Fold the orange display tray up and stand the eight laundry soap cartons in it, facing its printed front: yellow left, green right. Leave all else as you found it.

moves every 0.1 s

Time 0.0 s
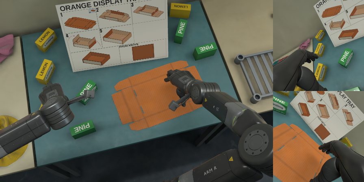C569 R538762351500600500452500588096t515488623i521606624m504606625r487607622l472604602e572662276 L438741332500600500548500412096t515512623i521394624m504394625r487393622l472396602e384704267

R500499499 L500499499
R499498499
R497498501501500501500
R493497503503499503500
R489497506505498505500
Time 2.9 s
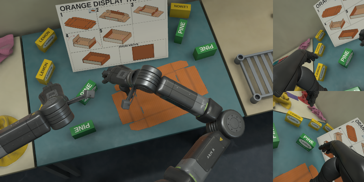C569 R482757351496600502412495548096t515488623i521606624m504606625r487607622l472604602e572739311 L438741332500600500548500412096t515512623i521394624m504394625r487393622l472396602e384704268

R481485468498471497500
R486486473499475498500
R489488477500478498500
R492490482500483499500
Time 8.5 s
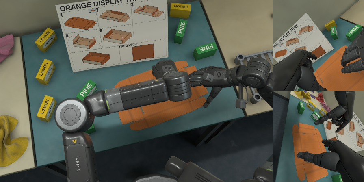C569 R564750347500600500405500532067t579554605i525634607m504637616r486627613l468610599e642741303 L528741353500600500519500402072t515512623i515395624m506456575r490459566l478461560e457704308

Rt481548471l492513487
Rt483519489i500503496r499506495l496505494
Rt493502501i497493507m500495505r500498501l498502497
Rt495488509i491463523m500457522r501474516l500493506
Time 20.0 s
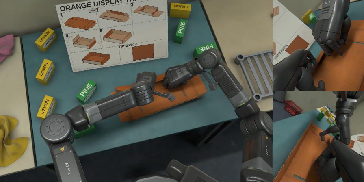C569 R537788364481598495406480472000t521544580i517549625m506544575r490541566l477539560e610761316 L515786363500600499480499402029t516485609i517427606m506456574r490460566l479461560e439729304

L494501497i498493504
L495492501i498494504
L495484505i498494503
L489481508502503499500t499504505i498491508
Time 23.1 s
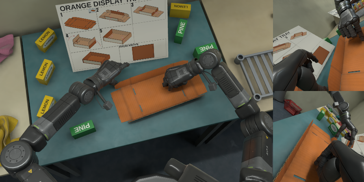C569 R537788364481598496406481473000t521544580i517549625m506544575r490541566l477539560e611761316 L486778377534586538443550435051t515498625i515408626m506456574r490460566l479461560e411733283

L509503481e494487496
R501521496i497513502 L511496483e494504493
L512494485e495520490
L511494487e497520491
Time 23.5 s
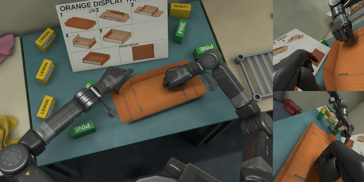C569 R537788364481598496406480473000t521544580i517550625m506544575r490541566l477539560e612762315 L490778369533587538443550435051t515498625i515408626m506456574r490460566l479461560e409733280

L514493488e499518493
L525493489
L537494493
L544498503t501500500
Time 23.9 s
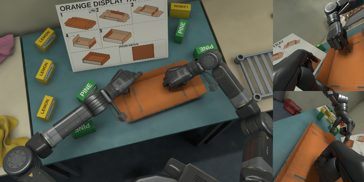C569 R537788364481598497406480473000t521544580i517550625m506544575r490541566l477539560e612762315 L501775366533587538443550435051t514498625i515408626m506456574r490460566l479461560e411741280

L541504513
Ri497512502 L533510521
Ri497512502 L524514525t501499499
Ri497512502 L513514527
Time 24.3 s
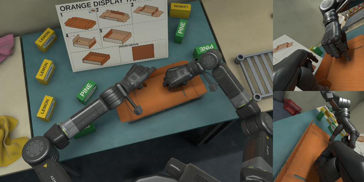C569 R537788364481598497406480473000t521544580i517550625m506544575r490541566l477539560e612762315 L514779374533587537442550435051t515498624i515408626m506456574r490460566l479461560e423747289

Ri497512502 L506510523
Ri497512502 L499494508t499500501
Ri497512502 L494477490
Ri497512502 L485465476
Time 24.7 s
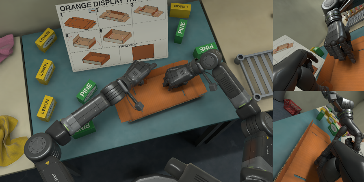C569 R537788364480598496406480473000t521544580i517550625m506544575r490541566l477539560e612762315 L513775375533587538443550435051t515498625i515408626m506456574r490460566l479461560e425745291

Ri497512502 L478465467500501499500
Ri497512502 L477478454500506499500e462480471
Ri497512502 L481493443499511500500
Ri497512502 L487502438499514500500
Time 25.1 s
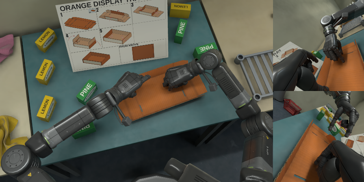C569 R537788364481598497406480473000t521544580i517550625m506544575r490541566l477539560e612762315 L505768356536587535437550441051t515498625i515408626m506456574r490460566l479461560e411738281

Ri497512502 L492503438499514500500
Ri497512502 L496505439499515500500
Ri497512502 L499511443499516500500
Ri497512502 L501523460499511500500
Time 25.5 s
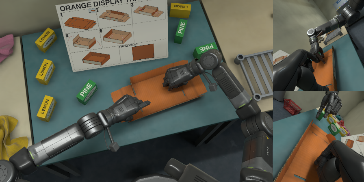C569 R537788364481598497406480473000t521544580i517550625m506544575r490541566l477539560e612762315 L504770332542587527427550454051t515498625i515408626m506456574r490460566l479461560e401733268

Ri497512502 L502532480
Ri497512502 L499529501499502500500
Ri497512502 L495516518
L494499533e508492516
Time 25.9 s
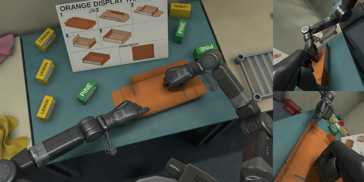C569 R537788364481598497406480473000t521544580i517550625m506544575r490541566l477539560e612762315 L503779333543587526425550456051t515498625i515408626m506456574r490460566l479461560e401733268

Ri497512502 L499490541e512501519
L511488542e518504527
L523492539e525501535
L534499529t500500499e527494536
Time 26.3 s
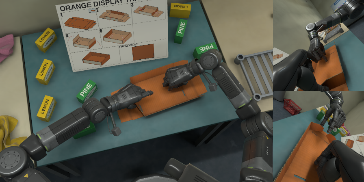C569 R537788364481598497406480473000t521544580i517550625m506544575r490541566l477539560e612762315 L507776347543587525425550456051t515498625i515408626m506456574r490460566l479461560e408734279

L538504519
L538510506e525503525
L534513497e519521513
L526514489
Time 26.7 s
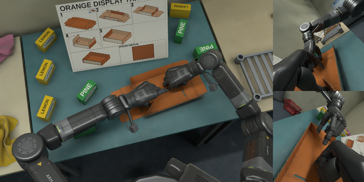C569 R537788364481598497406480473000t521544580i517550625m506544575r490541566l477539560e612762315 L523780350543587525425549456051t515498624i515408626m506456574r490460566l479461560e418735289

L518509488
L503494496
L489477506
L473465512
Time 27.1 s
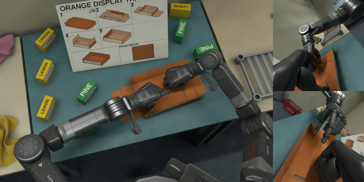C569 R537788364480598497406480473000t521544580i517550625m506544575r490541566l477539560e612762315 L523775350543587526425550456051t515498624i515408626m506456574r490460566l479461560e419738289

L463467511t500499500i500502500
L460480506497500504500t500494495i500507492
L462498500494500510500t501488487i500511486
L462510497491500514500t501488489i500509491
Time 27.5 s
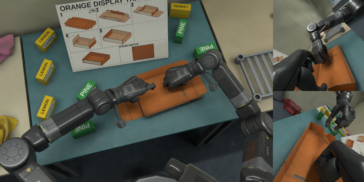C569 R537788364481598497406480473000t521544580i517550625m506544575r490541566l477539560e612762315 L508770351535591521422541454035t516488616i515419615m506456574r490460566l479461560e411726284

L460513497490500515500t500489497i501510499m500500498r500500498l500500498
L458514497490500516500t500500496i501501495m500500501r500500501l501500500e492487492
L459516497491500516500t498501495m500500501r500500501l500500501e494487494
L465524498492500514500t500503495l500500501e497494497
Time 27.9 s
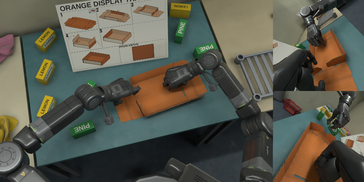C569 R537788364481598497406480473000t521544580i517550625m506544575r490541566l477539560e612762315 L491776349515598509415518450031t515484610i516422610m506456574r490460566l479461560e408722281

L474533499494500510500e500504500
L482537499496500507500t501501499
L489534499497500505500
L495521500
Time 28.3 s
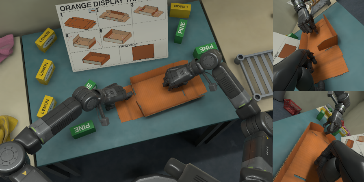C569 R537788364481598497406480473000t521544580i517550625m506544575r490541566l477539560e612762315 L484790348506600504414507449032t516485608i516421609m506456574r490460566l479461560e408725280

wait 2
L500500501
hold
L501502501
L504506501
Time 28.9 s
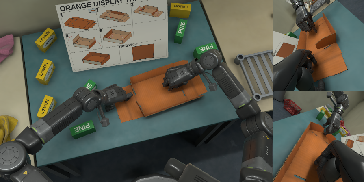C569 R537788364481598497406480473000t521544580i517550625m506544575r490541566l477539560e612762315 L484791348506600504414507449032t516485608i516421609m506456574r490460566l479461560e408726281

L508507502
L512504505
L512500505
L509495503
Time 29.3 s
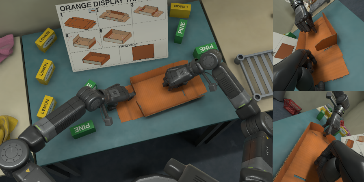C569 R537788364481598497406481473000t521544580i517549625m506544575r490541566l477539560e612762315 L487791349505600504414506449035t515488608i516421609m506456574r490460566l479461560e410726283

L508490503500501499500
Ri497513502 L509486503t501496499
L512484504t501494498e504490505
L515484505
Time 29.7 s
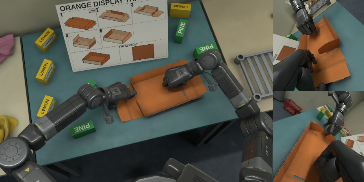C569 R537788364481598497406481473000t521544580i517549625m506544575r490541566l477539560e612762315 L488788349505600503414506450037t515490610i516421609m506456574r490460566l479461560e411724284

L518487506t501492497
L521491506t501491496
L523497506t501490496
L522502506
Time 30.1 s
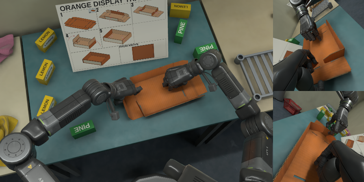C569 R537788364481598497406481473000t521544580i517550625m506544575r490541566l477539560e612762315 L494782351505600504414506450030t515483607i516421609m506456574r490460566l479461560e414721288

L508502503
Ri498512502 L488494498t501499501
Ri498511502 L474497493501499499500t501501501
L471505491501500498500e481504479
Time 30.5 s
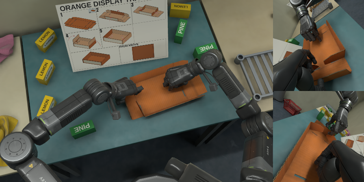C569 R537788364480598497406480473000t521544580i517551625m506544575r490541566l477539560e612762315 L493781351506600504414507449028t517481607i516421609m506456574r490460566l479461560e413722286

Ri498511502 L478516493501500497500t500502501
L487523497502500495500t499503502
L500521501503500494500t499503501i499500500
L512512506504500492500
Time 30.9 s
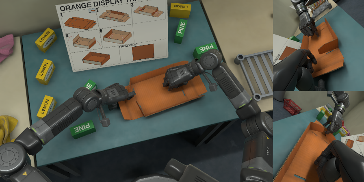C569 R537788364481598497406480473000t521544580i517550625m506544575r490541566l477539560e612761315 L487788348512599507414514450030t516484608i517422609m506457574r490460566l479461560e408727280

L520499510504499493500
L523487511503499494500t500501500
Ri498512502 L522478511502499496500i498497501
Ri498512502 L522477509i498497501e510486514
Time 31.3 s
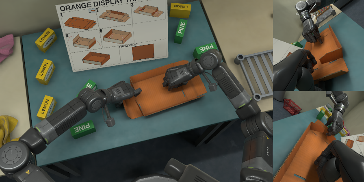C569 R537788364481598497406480473000t521544580i517550625m506544575r490541566l477539560e612761315 L494786351520597512416523451032t516486608i516422609m506456574r490460566l479461560e410729282

Ri498512502 L523478508t499500500i499499500
Ri498512502 L525482507500500500500i500501500
Ri498512502 L525487507500500501500
Ri498512502 L525491508499500503500t500499500
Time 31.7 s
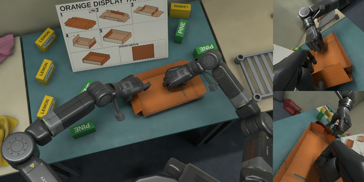C569 R537788364481598497406480473000t521544580i517550625m506544575r490541566l477539560e612762315 L504777354521597512416524451033t515486608i515421609m506456574r490460566l479461560e415724289

Ri498512502 L523494508498500504500
Ri498512502 L522497508497500504500
L511496505497500505500t501499500
L494491499496500507500e504483503
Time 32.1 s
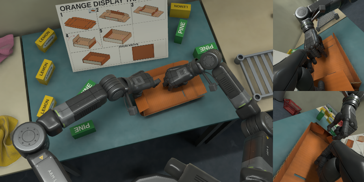C569 R537788364480598497406480473000t521544580i517551625m506544575r490541566l477539560e612762315 L512775356515599508415517450032t515485608i515421609m506456574r490460566l479461560e423720295

L476487493497500506500
Ri498511502 L466489487498502503500
L458491484500504500500
L452491482500505498500
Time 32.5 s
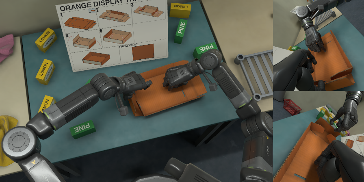C569 R537788364480598497406480473000t521544580i517551625m506544575r490541566l477539560e612762315 L501771352510599506413511452031t516485608i515421609m506456574r490460566l479461560e416717289

L451490481501505498500e467505464
L457492483500504498500t500501500e473503467
Ri498511502 L470494488500503499500e483501477
Ri498511502 L486498495
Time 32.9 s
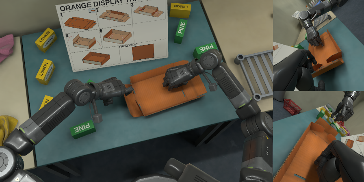C569 R537788364481598497406480473000t521544580i517551625m506544575r490541566l477539560e612762315 L484767345513599506411514457032t516486608i515421609m506456574r490460566l479461560e405719276

Ri498511502
Ri498511502
Ri498511502
Ri498511502
Ri498511502
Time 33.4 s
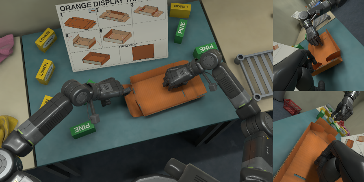C569 R537788364480598497406480473000t521544580i517551625m506544575r490541566l477539560e612762315 L483767345513599506411514457032t516486608i515421609m506456574r490460566l479461560e404719275

Ri498511502 L499499500
Ri498511502
Ri498511502 L500499500
Ri498511502
Ri498511502
Ri498511502
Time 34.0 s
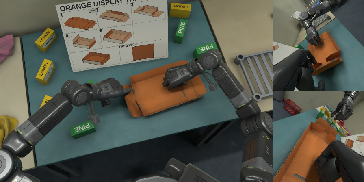C569 R537788364480598497406480473000t521544580i517551625m506544575r490541566l477539560e612762315 L483767345512599506411514457032t516486608i515421609m506456574r490460566l479461560e404719275

Ri498511502
Ri498511502 Lt500501503i499497504
Ri498511502 Lt502507511i499490512
Ri498511502 Lt502516514i499481514
Ri498511502 Lt496522510i501479508
Ri498511502 Lt498518504i501489503
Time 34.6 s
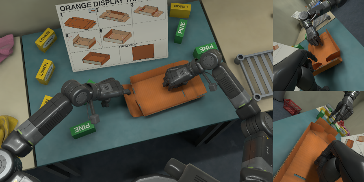C569 R537788364480598497406480473000t521544580i517551625m506544575r490541566l477539560e612762315 L483767345512599506411514457059t516502623i514400624m506456574r490460566l479461560e404719275

Ri498511502 Lt500509501i501494500
Ri498511502 Lt501504500
Ri498511502
Ri498511502 Lt499495501i500502501
